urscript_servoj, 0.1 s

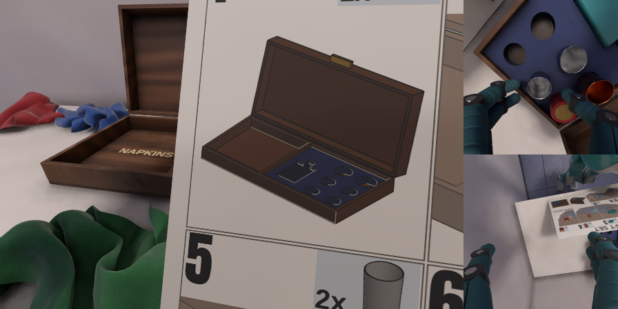R joints 11 146 13 79 -34 109 98, 310 -393 476, 0 0 -100, 0 100 0, 126, tips 0 -75 146, 12 74 147, -12 74 147. L joints 96 24 -77 62 -88 86 110, 537 -3 80, 0 1 -100, 61 79 0, 57, tips 0 38 145, 12 -37 146, -12 -37 146. Torso joints 483. Base. Head 17 29. Camera 195 27 205, 84 26 -48, 30 -96 0
servoj([0.1942, 2.5561, 0.2278, 1.3786, -0.5961, 1.8987, 1.7117]) # right
rq_move(0) # right
set_thumb([0.000, -0.075, 0.146]) # right
set_index([0.012, 0.074, 0.147]) # right
set_middle([-0.012, 0.074, 0.147]) # right
servoj([1.6826, 0.4138, -1.3471, 1.0831, -1.5400, 1.5075, 1.9178]) # left
rq_move(139) # left
set_thumb([0.000, 0.038, 0.145]) # left
set_index([0.012, -0.037, 0.146]) # left
set_middle([-0.012, -0.037, 0.146]) # left
set_torso([0.483])
set_base([0.000, 0.000, 0.0000])
set_head([0.3011, 0.4980])

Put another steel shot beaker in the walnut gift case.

servoj([1.7203, 0.4299, -1.3286, 1.0877, -1.5136, 1.5486, 1.9164]) # left
rq_move(137) # left
set_thumb([0.000, 0.039, 0.145]) # left
set_head([0.2990, 0.4970])
